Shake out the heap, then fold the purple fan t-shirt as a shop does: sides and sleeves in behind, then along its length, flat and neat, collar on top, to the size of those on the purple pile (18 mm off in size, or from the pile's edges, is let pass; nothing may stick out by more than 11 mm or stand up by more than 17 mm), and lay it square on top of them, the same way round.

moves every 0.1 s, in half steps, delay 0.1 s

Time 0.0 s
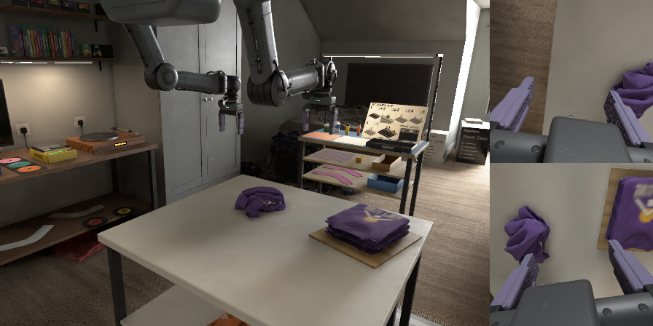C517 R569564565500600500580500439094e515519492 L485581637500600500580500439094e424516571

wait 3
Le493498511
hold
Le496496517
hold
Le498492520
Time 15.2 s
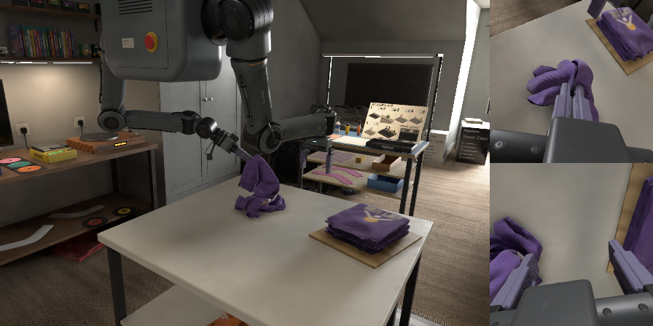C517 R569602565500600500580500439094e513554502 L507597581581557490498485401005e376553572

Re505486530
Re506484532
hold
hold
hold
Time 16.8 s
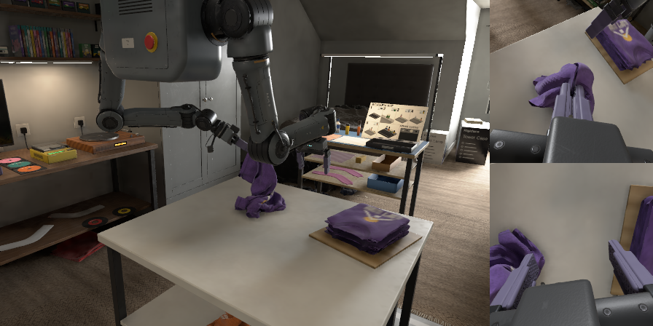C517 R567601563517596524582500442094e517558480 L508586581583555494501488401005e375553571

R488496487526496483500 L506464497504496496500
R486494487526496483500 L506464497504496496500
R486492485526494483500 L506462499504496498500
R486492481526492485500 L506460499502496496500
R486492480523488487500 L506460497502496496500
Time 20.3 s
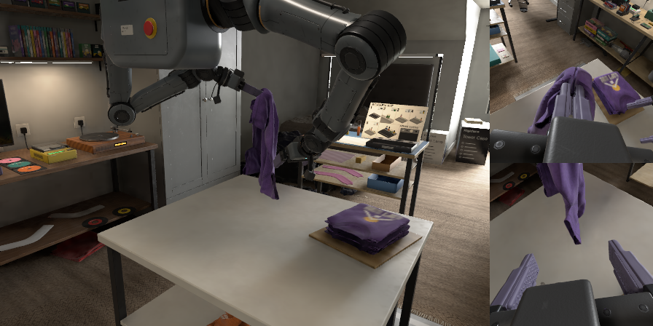C517 R537581525475557578595500531094e554493412 L515530578590542513514500401005e385546573

R500464500e498464500 L500462500e500460498
R500464500e498464500 L500462500e500460498
R500460500e500460500 L500460500e500460500
R500460500e500460500 L500460500e500460500
R502462500e500462500 L500460502e500460498
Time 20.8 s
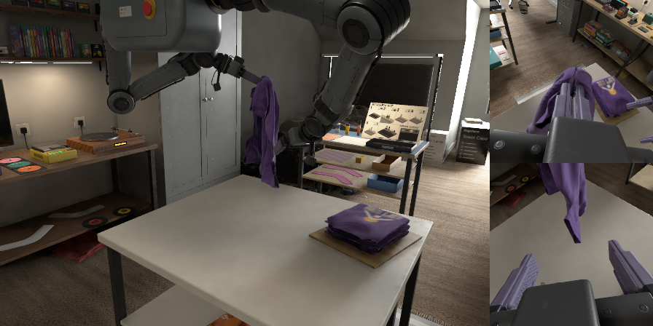C517 R537570525475557578595500531094e554482412 L515519578590542512514500401005e386535573

R500462500e500460500 L500460502e500460498
R500460500e500460500 L500460500e500460498
R500460500e500460500 L500460500e500460500
R500462500e498462500 L500462500e500460500
R500468500e496468498 L500468500e495460494
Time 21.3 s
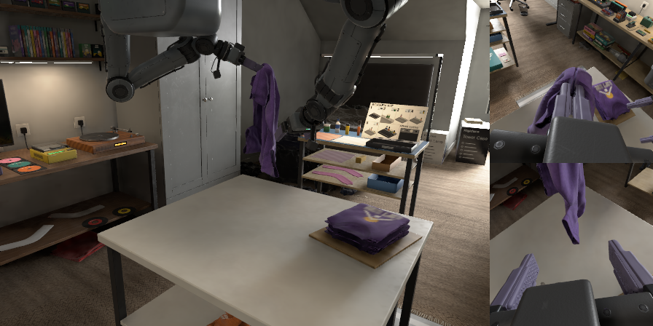C517 R537559525475557578595500531094e554471412 L515508578590542512514500401005e386524573

R500480500e492480499 L498480500e491468491
Le493484495
hold
hold
hold
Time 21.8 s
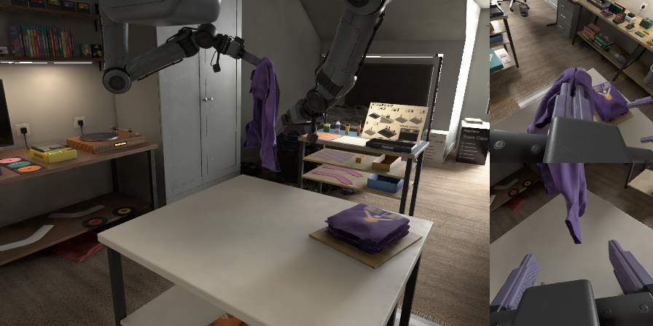C517 R537555525475557578595500531094e553466412 L515504578590542512514500401005e384517572

hold
hold
hold
hold
hold
hold
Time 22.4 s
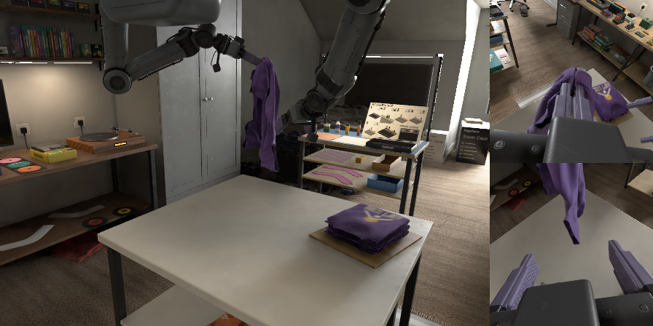C517 R537555525475557578595500531094e553466412 L515504578590542512514500401005e384517572

hold
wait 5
Le506506483
L502498500e513516454
Le521520435
L500500500e522518429
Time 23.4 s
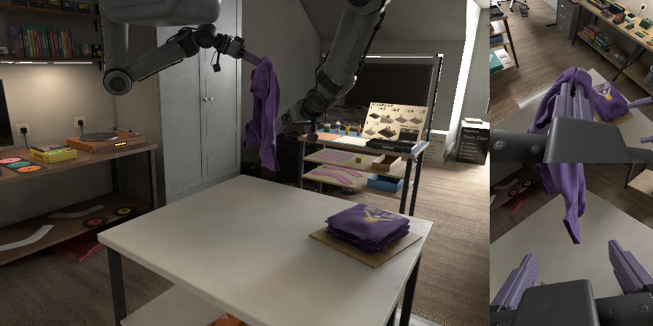C517 R537555525475557578595500531094e553466412 L515503578590542512514500401005e386519568

Le526516427
Le528512426
Le532508428
R502500502498504500500 L502500504494494503500e534504442
R506500503496508500500 L505504509487486506500
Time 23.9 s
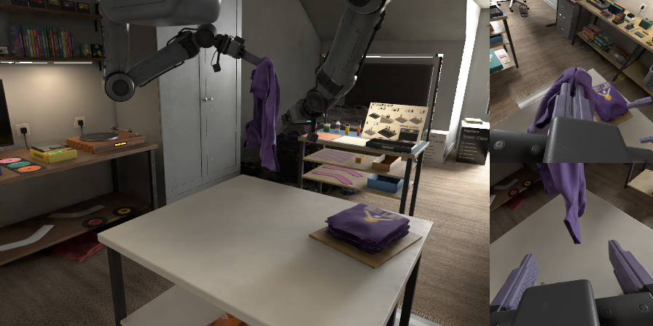C517 R537555525475557578595500531094e553466412 L515503578590542512514500401005e393523548

R509500507494510501500 L506504513481482508500
R511502507492512501500 L508504515479480508500
R511502507492512499500 L508504515479478508500
R511502507492512499500 L508506513477476509500
R511502507492514501500 L508506515475476509500
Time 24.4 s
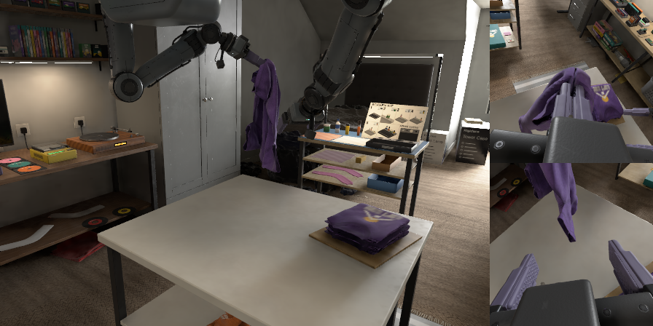C517 R540555526483562577598501521094e552467411 L517505581584551519530484406005e402523542

R511502507492514501500 L508506517475476509500
R511502507492514499500 L508506517473474509500
R511504507492516499500 L506508515473474511500
R511504505492516501500 L508508513473472511500
R511504507490516501500 L508510515471472509500
